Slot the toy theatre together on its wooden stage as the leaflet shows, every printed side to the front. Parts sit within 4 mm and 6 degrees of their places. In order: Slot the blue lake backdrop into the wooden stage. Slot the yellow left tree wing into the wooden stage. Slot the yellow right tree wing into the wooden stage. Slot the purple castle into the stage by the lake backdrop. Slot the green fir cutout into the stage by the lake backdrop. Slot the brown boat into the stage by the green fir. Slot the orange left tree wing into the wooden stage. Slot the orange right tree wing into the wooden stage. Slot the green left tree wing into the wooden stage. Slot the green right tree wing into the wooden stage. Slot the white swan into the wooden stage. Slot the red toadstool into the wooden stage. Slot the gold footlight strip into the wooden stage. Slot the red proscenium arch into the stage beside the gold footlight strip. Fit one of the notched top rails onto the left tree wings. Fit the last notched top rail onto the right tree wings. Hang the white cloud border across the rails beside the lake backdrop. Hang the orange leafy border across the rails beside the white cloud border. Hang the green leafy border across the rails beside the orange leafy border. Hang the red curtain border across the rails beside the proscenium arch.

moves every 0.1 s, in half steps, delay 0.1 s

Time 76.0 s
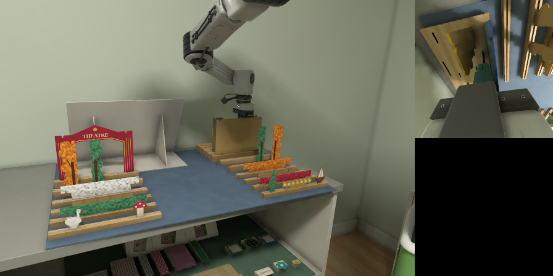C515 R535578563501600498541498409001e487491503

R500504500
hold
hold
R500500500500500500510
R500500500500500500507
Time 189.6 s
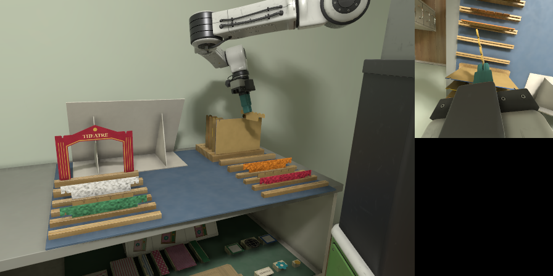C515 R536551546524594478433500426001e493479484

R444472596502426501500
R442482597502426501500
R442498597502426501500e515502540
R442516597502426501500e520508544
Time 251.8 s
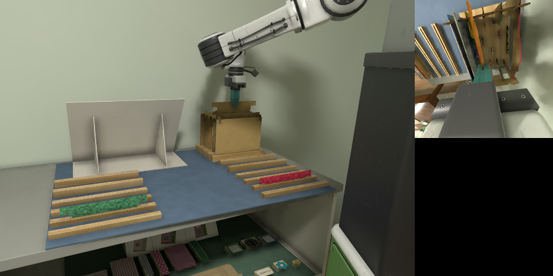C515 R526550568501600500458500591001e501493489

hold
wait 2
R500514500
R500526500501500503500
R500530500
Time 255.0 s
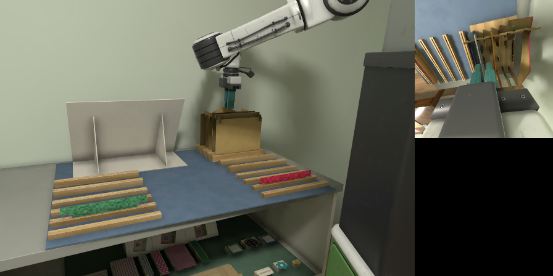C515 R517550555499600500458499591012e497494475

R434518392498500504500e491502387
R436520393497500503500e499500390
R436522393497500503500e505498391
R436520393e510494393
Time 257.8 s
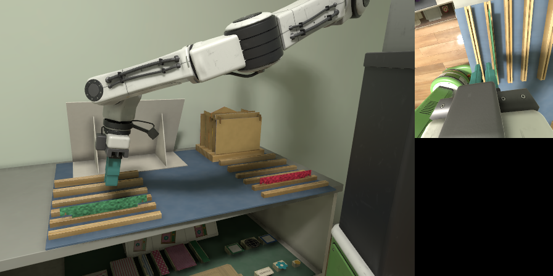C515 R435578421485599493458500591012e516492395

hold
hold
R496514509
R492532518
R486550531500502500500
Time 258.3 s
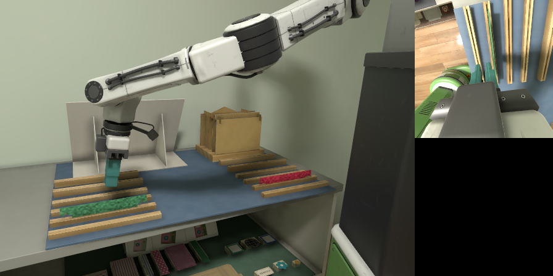C515 R435581423485599493458500591012e515493398

R485560535e476526549
R490560526
R494552513
R498542504499502502500
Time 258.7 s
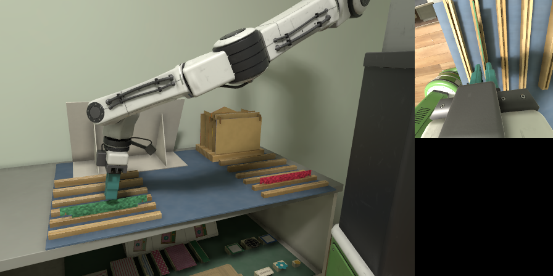C515 R432592428485599493459500591012e512498405

R499536502
R500520500
hold
hold
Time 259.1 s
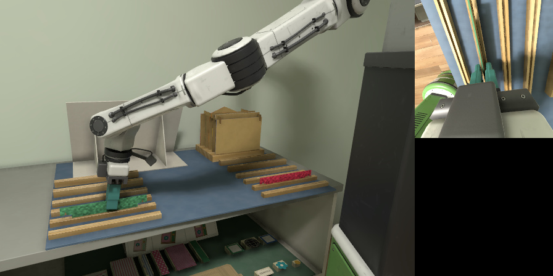C515 R432598428484599493460500592012e511502410

R500500500
R500500500
R500500500500500500488
hold
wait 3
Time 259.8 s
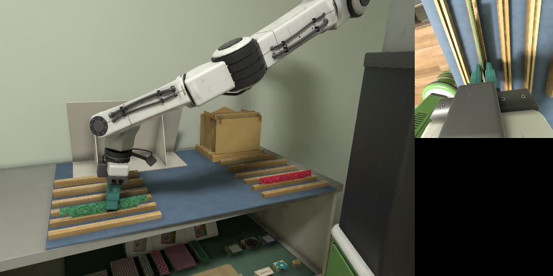C515 R432598428484599493460500592009e511502410

hold
hold
hold
R500478500
R500452500
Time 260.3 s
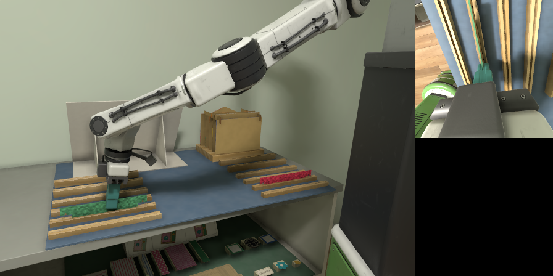C515 R432598428484599493460500591001e511502410

R500418500
R502396501e504442451
R504386502500502500500e501436454
R509390509501506498500e505440459
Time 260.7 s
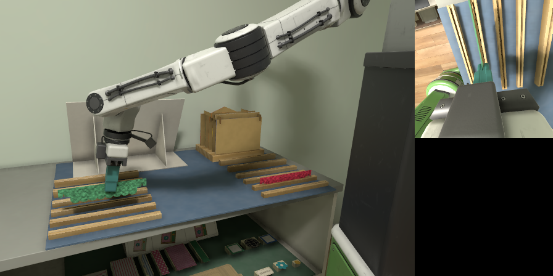C515 R432583428484598493460500592001e512494402

R528400530501520498500e512448459
R549412552501536498500e518452460
R568428569501550498500e518458464
R575442582500556500500
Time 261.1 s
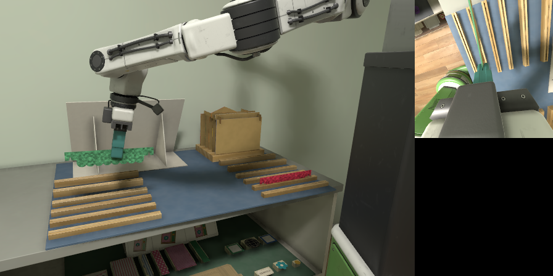C515 R438562434483598495473500596001e514483393

R580456590501560498500
R582464596501564498500
R581470597501566498500e493480501
R581474599501566498500
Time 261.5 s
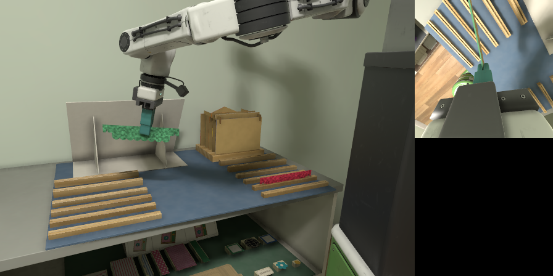C515 R454551452483598503516500599001e517477389

R577480602500566500500
R576482604500568500500
R576484606499568497500e458492545
R573486607499566497500e451490555
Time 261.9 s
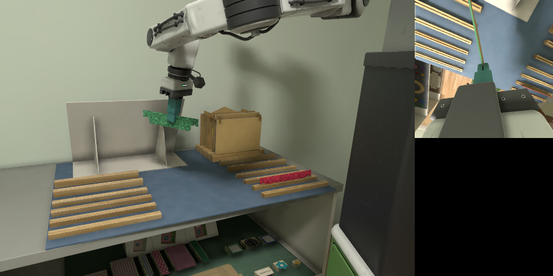C515 R471546474486598510560500580001e512474393

R570490608500566500500e450492563
R568490609502566501500e450496572
R565490610501568498500
R562492613501568498500
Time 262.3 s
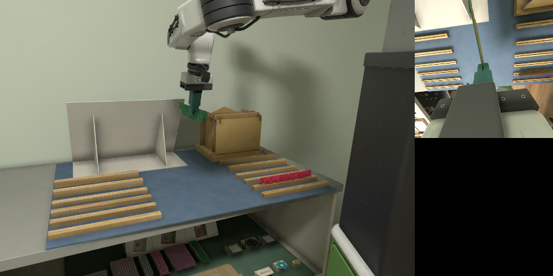C515 R488544499493599516593500536001e499473411

R559492614500566500500
R559492614500566500500e460500616
R556492615500566500500e466496621
R552494615503566499500e476498623
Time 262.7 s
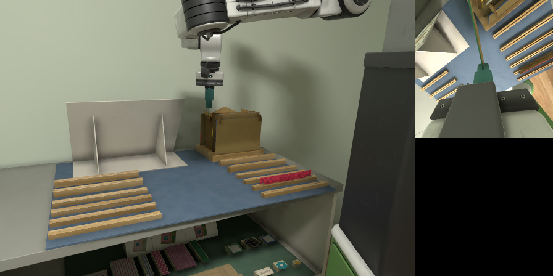C515 R499542520501599516600500493001e492473429

R549494616503566499500
R547496615500566500500
R545498616500566500500
R540498616502564501500e515502629
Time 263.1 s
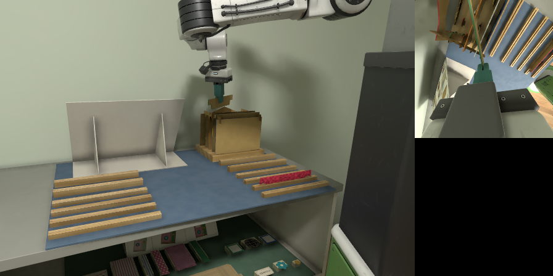C515 R511541548510599513581499442001e489474464

R537502613502562501500e524500624
R533506604502558501500e531504617
R522518578502542501500e530512585
R510528546502524501500e522514554
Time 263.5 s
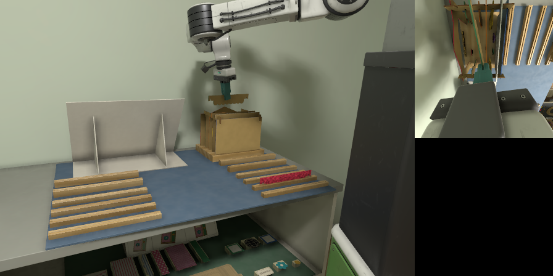C515 R518542569515599508552499415001e493474483

R503532519502510501500
R500528504
R500518500
R500510500500500500500
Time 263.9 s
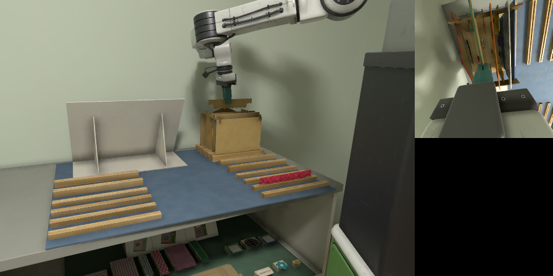C515 R519548575515599507542500409001e496477490

hold
hold
hold
R498500499
hold
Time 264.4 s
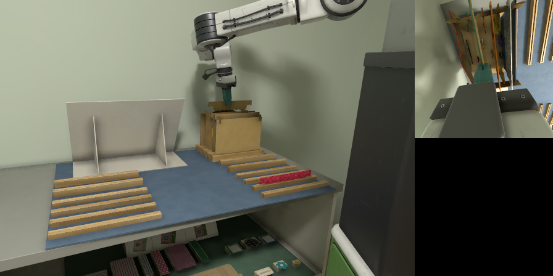C515 R519550575516599507542500409001e497478491

hold
hold
R500512500
R500524500
R501528498
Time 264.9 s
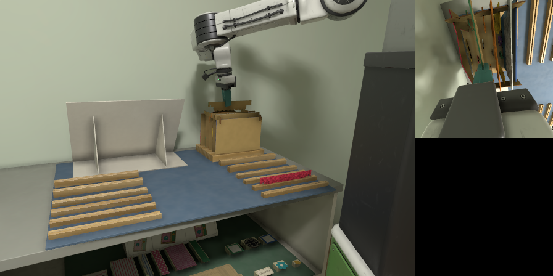C515 R519551575516599507542500409001e497480491

R501524498
R500522500
R500524500
R500524500
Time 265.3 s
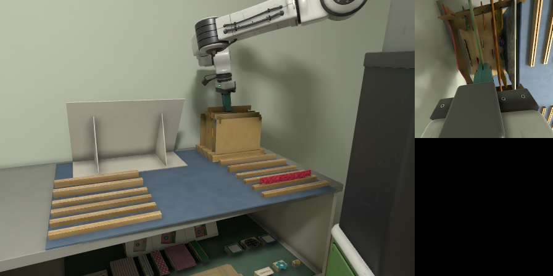C515 R519557575516599507542500409001e498483491

R500522500
R500514500
hold
hold
